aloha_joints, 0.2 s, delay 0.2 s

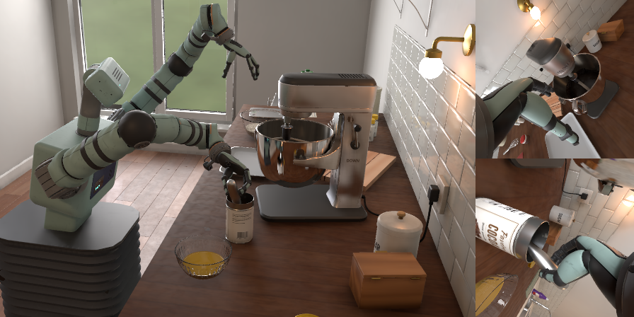R joints 136 43 -109 99 111 -125 94, 579 -168 161, 5 -85 -52, 100 6 0, 20, tips 18 22 104, 15 55 105, 4 53 104. L joints 145 59 -76 68 141 -126 87, 533 166 405, 0 0 -100, -100 0 0, 81, tips 13 10 103, 18 -89 104, 3 -89 105. Torso joints 164. Camera 771 -1373 734, -14 92 -36, 99 16 2
[2.528, 1.036, -1.320, 1.193, 2.457, -2.207, 1.511, 1.00, 0.013, 0.010, 0.103, 0.018, -0.089, 0.104, 0.003, -0.089, 0.105, 2.382, 0.756, -1.895, 1.722, 1.942, -2.181, 1.639, 0.24, 0.018, 0.022, 0.104, 0.015, 0.055, 0.105, 0.004, 0.053, 0.104, 0.164]

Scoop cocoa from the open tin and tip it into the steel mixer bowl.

[2.528, 1.035, -1.320, 1.194, 2.457, -2.207, 1.511, 1.00, 0.013, 0.010, 0.103, 0.018, -0.089, 0.104, 0.003, -0.089, 0.105, 2.382, 0.903, -1.809, 1.737, 1.921, -2.102, 1.536, 0.05, 0.019, 0.057, 0.087, 0.017, 0.031, 0.094, 0.004, 0.044, 0.100, 0.164]
